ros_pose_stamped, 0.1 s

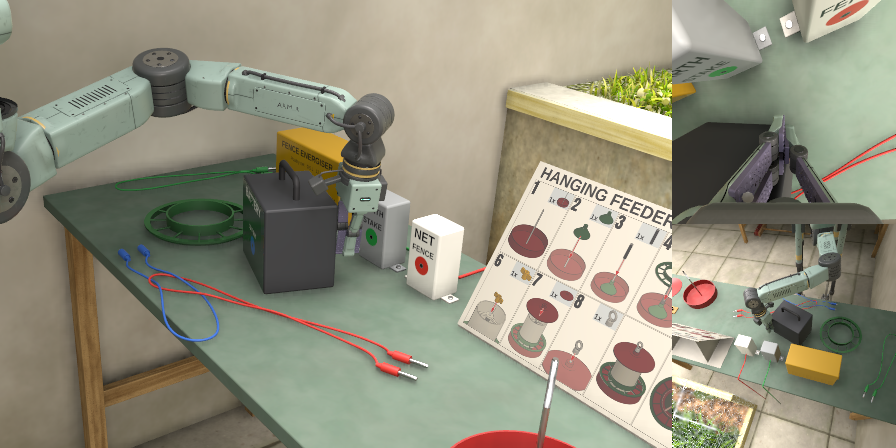R 744 -271 858, 4 14 -99, -54 -83 -14, 0. Base. Camera -262 -1076 1465, 70 59 -40, 65 -75 5
pose: {position: {x: 0.7438, y: -0.2707, z: 0.8580}, orientation: {x: -0.956, y: 0.283, z: 0.000, w: 0.075}}
gripper: {position: 0.0000}
base: {forward: 0.0000, left: 0.0000, turn_left: 0.000}

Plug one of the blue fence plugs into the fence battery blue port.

pose: {position: {x: 0.7261, y: -0.2677, z: 0.8590}, orientation: {x: -0.950, y: 0.301, z: 0.016, w: 0.078}}
gripper: {position: 0.0002}
base: {forward: 0.0001, left: 0.0001, turn_left: 0.000}
